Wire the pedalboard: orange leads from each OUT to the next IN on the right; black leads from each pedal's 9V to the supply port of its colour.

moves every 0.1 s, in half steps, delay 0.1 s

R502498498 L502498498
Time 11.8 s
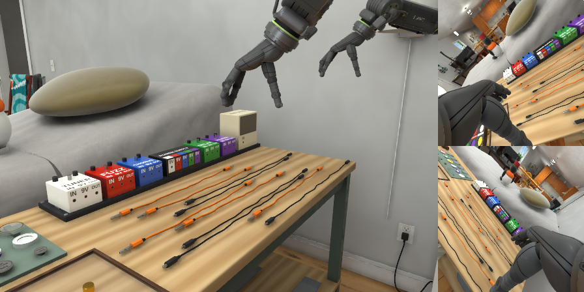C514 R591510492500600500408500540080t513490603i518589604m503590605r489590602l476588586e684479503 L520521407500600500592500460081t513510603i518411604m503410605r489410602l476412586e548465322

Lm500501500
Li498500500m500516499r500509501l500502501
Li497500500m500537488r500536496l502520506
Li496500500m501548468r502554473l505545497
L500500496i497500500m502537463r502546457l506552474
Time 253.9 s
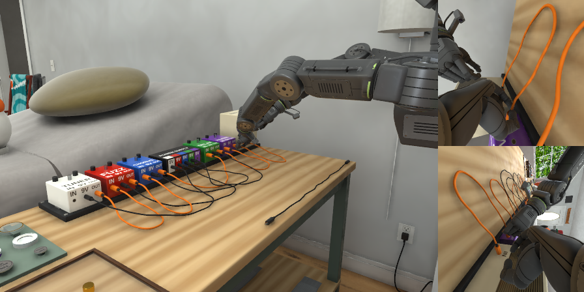C514 R542571588448577538441500420007t515525590i515553592m505537562r492534556l482532550e640499579 L522586570451579538439500421000t514469591i516454592m505463556r492465549l482466545e553512477

R502498496 L504498496t501500499i500499499m500500502r500500502l501501502
R504496496 L504496494t500504499i499494499r500502505l500501503
R504494494 L506494494t500505500i499493499m500500505l500500503
R506494494502500506500 L505486492506500502500t500505500i499494500m500500505l500500503
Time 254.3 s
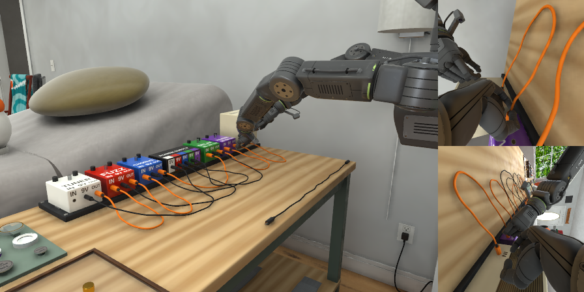C514 R542571588448577538441500420007t515525590i515553592m505537562r492534556l482532550e640499579 L523586569451579538439500421001t514471590i515451591m505463558r492466552l482467547e553513476

R504498496503500516500 L503478490514500505500r500500502
R508500497502504524500 L497468484521496510500t500501500
R510500495502512528500 L496460474527486510500
R515496493500522526500 L495456465525476508500
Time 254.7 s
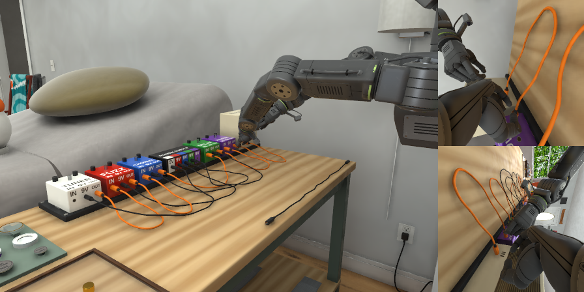C514 R543571588443572540440496420007t515525590i515553592m505537562r492534556l482532550e644502581 L523583568449574543439504421007t514475590i515447592m505464562r492466555l482467549e549512471

R515494491498532520500 L493460459520464504500
R515494493497538514500 L491466457514458501500
R517496491493542510500 L487472455510454497500
R517498493492542505500 L486478449506454494500
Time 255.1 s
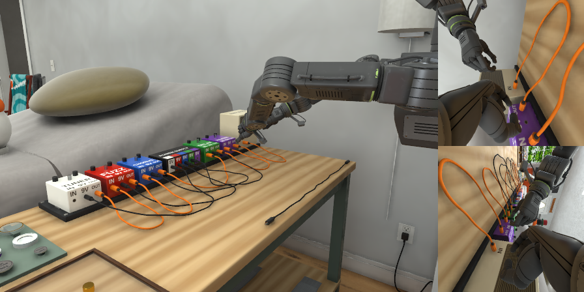C514 R545570587443566549428488432007t515525590i515553592m505537562r492534556l482532550e652509585 L521576562439568540456512411007t514475590i515447592m505464562r492466555l482467550e543513459

R517498493492542501500 L482480442505454492500
R517498491492542499500 L481484436503452492500
R519498491492542497500 L477486432501452492500
R519500491492544495500 L474488426497452492500e494476473
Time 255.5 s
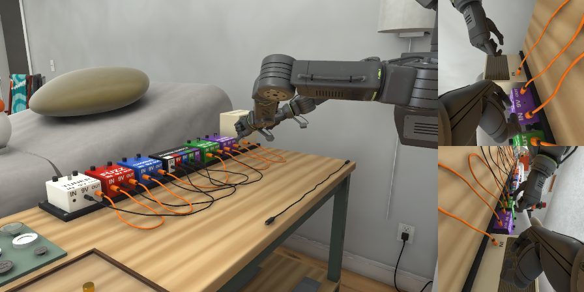C514 R548570587453567557415484449007t515525590i515553592m505537562r492534556l482532550e654511586 L518574554433569527478516404007t514475590i515447592m505464562r492466555l482467550e540511453

R521500492492542493500 L470490421495452490500e494476471
R523502492493542491500 L469492415495452490500e494476469
R525502492493542491500 L467496409493452489500e495480467
R527504492493544491500 L463498405493454491500e495482465
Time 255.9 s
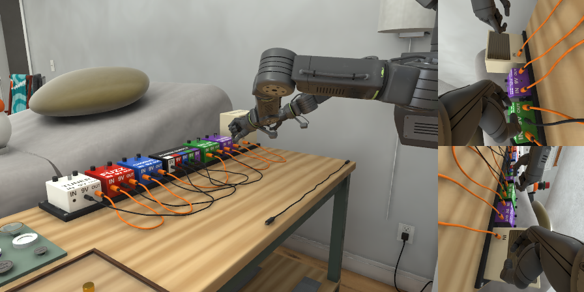C514 R552571586472572564404486475007t515525590i515553592m505537562r492534556l482532550e652510585 L512572539433574505509515401007t514475590i515447592m505464562r492466555l482467550e539508447

R529504492493544489500 L462500399491454491500e495484463
R531506492495542490500 L458502392490454493500e495486459
R531508492495542490500 L457504386490452493500
R533510493497542490500 L455506380490452493500
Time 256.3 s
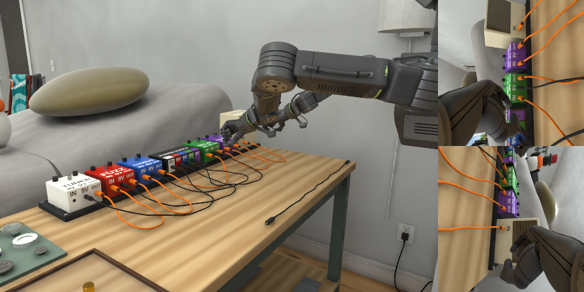C514 R557572585492575565400490499007t515525590i515553592m505537562r492534556l482532550e648509584 L506572522438577485535509407007t514475590i515447592m505464562r492466555l482467550e538505440

R535510493497542490500 L454508376490452493500
R535510493497540490500 L454510374490454493500e497502442
R537510493497540492500e471498486 L452512372492456495500e499502442
R537512493499538492500e471486484 L452512372492458497500e501504442
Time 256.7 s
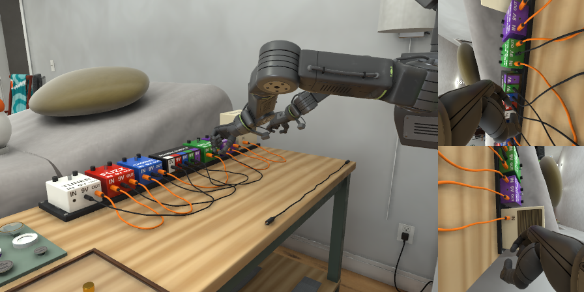C514 R563574584511577563403496523007t515525590i515553592m505537562r492534556l482532550e644510582 L498574501447578466558503419007t514475590i515447592m505464562r492466555l482467550e537505431

R537514493498536494500e468480479 L452514372494460500500e503504442
R537512493500534496500e470474480 L455512378494462500500
R535512495500530496500e468472477 L461512387496466500500
R528508496500526498500e472468478 L467510405498472500500
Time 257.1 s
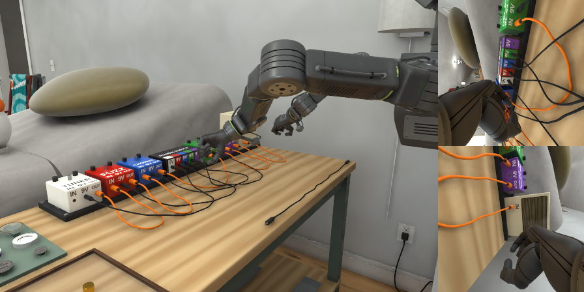C514 R569576583525577559408499540007t515525590i515553592m505537562r492534556l482532550e639507579 L492576483456577454573501432007t514475590i515447592m505464562r492466555l482467550e537505420

R522506498500520498500e475472480 L476508428498480500500
R514504497e483478485 L485504455500486500500
R510502499500506500500e491488491
Re494498496
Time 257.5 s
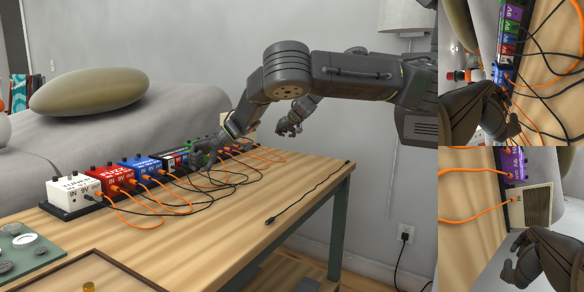C514 R573577582532576556414500551007t515525590i515553592m505537562r492534556l482532550e635502576 L487578469463577448581500442007t514475590i515447592m505464562r492466555l482467550e538506414

L502498498
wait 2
L502498500
hold
L504496502
hold
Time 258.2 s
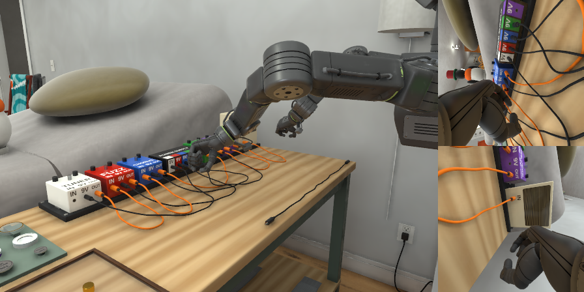C514 R573578582533577555414499552007t515525590i515553592m505537562r492534556l482532550e635501576 L486578468464577447582500443007t514475590i515447592m505464562r492466555l482467550e538507413

L504496502
hold
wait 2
B497500500
B488500500
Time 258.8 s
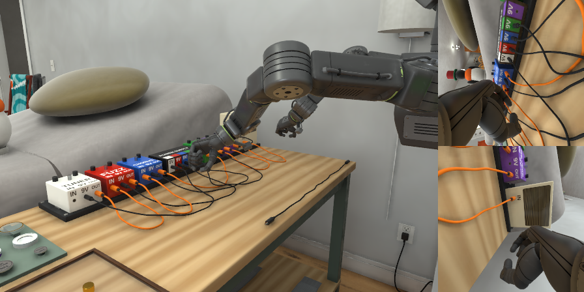C514 R573578582533577555414500552007t515525590i515553592m505537562r492534556l482532550e635501576 L487578469464577447582500443007t514475590i515447592m505464562r492466555l482467550e538506413

B475500500
R506494496 B461501500
B450501501
B441501501
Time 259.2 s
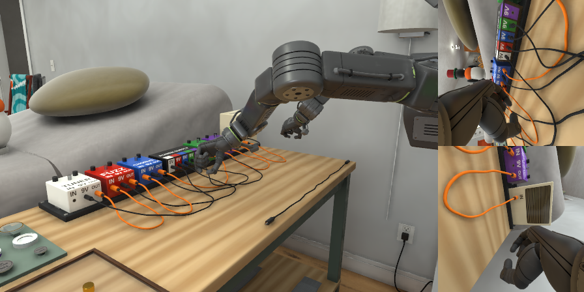C514 R578578578533577555414500552007t515525590i515553592m505537562r492534556l482532550e643501571 L491578465464577447582499443007t514475590i515447592m505464562r492466555l482467550e546506407

B436501501
B434501500
B436501500
B440501500
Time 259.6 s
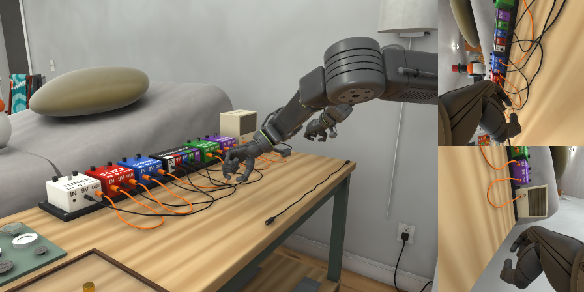C514 R598577562533577555414499551007t515525590i515553592m505537562r492534556l482532550e662501555 L512577449464577447583500444007t514475590i515447592m505464562r492466555l482467550e566506392

B446501501
B455501501
B467500500
B481500500
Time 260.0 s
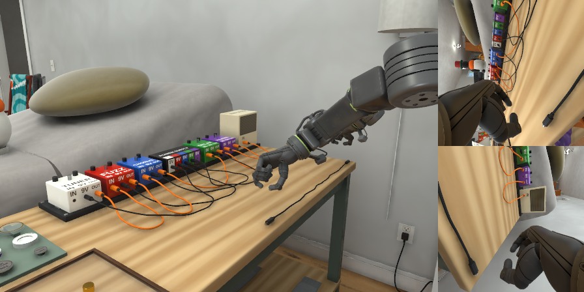C514 R617577548533577556414499551007t515525590i515553592m505537562r492534556l482532550e680502540 L531577434464577447583500444007t514475590i515447592m505464562r492466555l482467550e584506378

hold
hold
hold
hold
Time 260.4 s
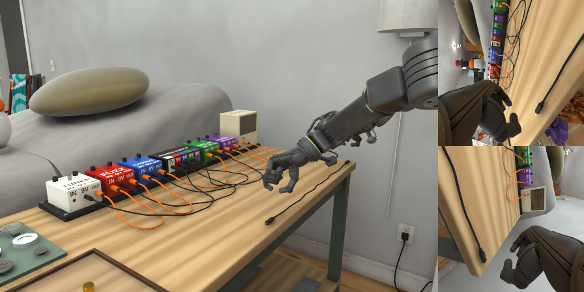C514 R622578544533577555414500551007t515525590i515553592m505537562r492534556l482532550e684502538 L536578430464577447583500444007t514475590i515447592m505464562r492466555l482467550e588507375

hold
hold
hold
hold
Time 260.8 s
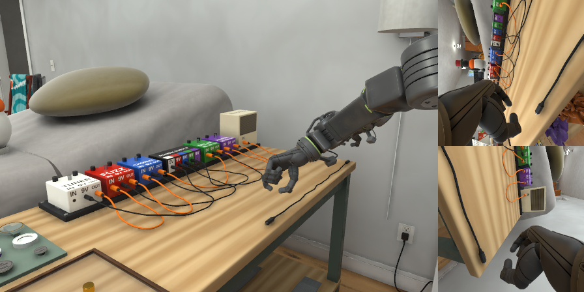C514 R622577543533577556414499551007t515525590i515553592m505537562r492534556l482532550e684501538 L536577430464577447583500444007t514475590i515447592m505464562r492466555l482467550e588506375

R502520502500504500500e485506491 L502520502500502500500
R502540504500506500500e475510484 L502540502500506500500e496526506
R502560506500508500500e467524481 L500558502500508500500e495544508
R501566508500510500500 L498566502500510502500e495548508
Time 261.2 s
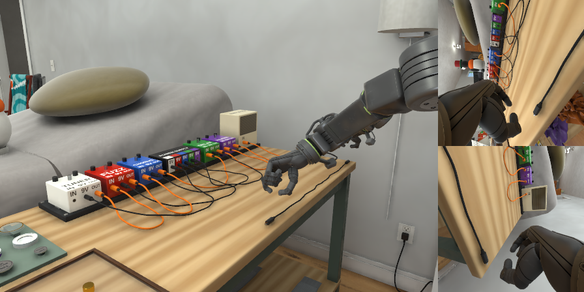C514 R622580544534577555415500553007t515525590i515553592m505537562r492534556l482532550e682502537 L536580430464577448582500443007t514475590i515447592m505464562r492466555l482467550e588508375

R502564506500510500500 L500564502500508502500e496548506
R502558504500510500500e487532493 L502558502500508502500e498548504
R502548502e483536491 L504546500
R502538500 L504536498500504500500
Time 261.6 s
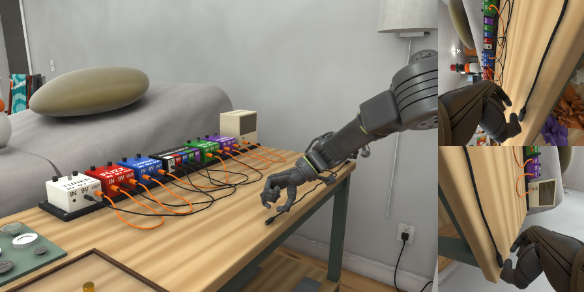C514 R622591545537576553418500557007t515525590i515553592m505537562r492534556l482532550e678508534 L535591431461577449579500439007t514475590i515447592m505464562r492466555l482467550e587515376

R502526498 L502524500
R502514498 L502514500
R502508500 L502506500
hold
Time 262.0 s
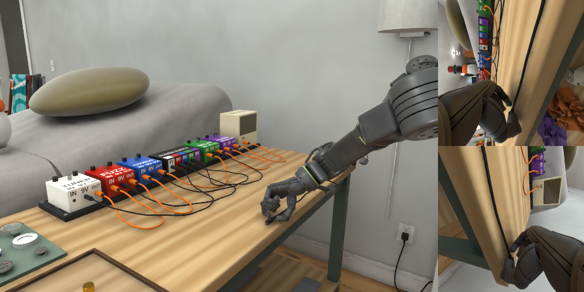C514 R622596545538576552419500558007t515525590i515553592m505537562r492534556l482532550e676512534 L536596430460577450578500438007t514475590i515447592m505464562r492466555l482467550e587519377

R502502500
Rt500500501
Lt501500500
Rt500501501
Rt500504500i500495500 Lt501495500i501505500
Lt500496500
Ri501495500
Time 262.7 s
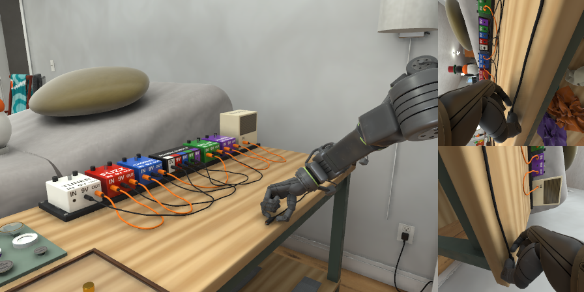C514 R622596545537576553419500558007t514526590i515554591m505537562r492534556l482532550e676512534 L536596430460577450578500438007t514474590i515446592m505464562r492466555l482467550e587519377

Ri500495500 Lt500498500i500505500
Rt500502500 Lt500498500i500505500
Ri500495500
Rt500503500i501495500 Lt500497500i501505500
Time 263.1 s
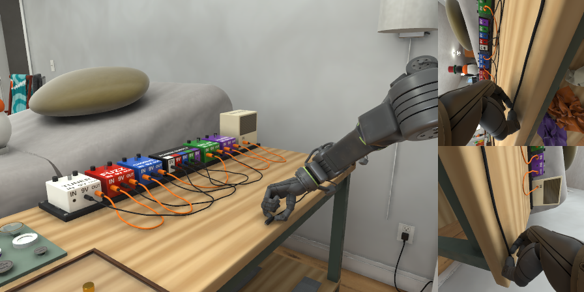C514 R622596545537576553419500558001t514530590i515549592m505537562r492534556l482532550e676512534 L535596431460577450578500438000t514470590i515452592m505464562r492466555l482467550e587519377

Rt500503500 Lt500497500i501505500
Rt500504500i501495500 Lt500500499i500501499
Rt500500499i500498499 Lt501496498i501505498m500500498r500500498l500500499
Rt501503498i501496498m500500498r500500498l500501498 Lt501495497i501505497m500500497l500500498
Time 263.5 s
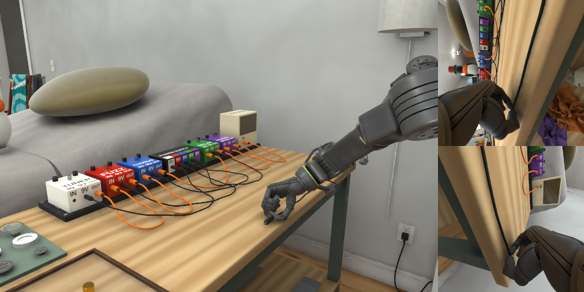C514 R622596545537576553419499558000t514531591i516547592m505537562r492534556l482532550e676512534 L535596431460577450578500438000t514469591i516453592m505464562r492466555l482467550e587519377

Rt501504497i501494497m500500497l501500498 Lr500500497
R504500500r500500497 L502500498m500500497l501500498
R504494498m500500497l501500498 L502494498m500500497r500500498l501499498
R504476500m500500497r500500498l500500498 L502476498r500500498
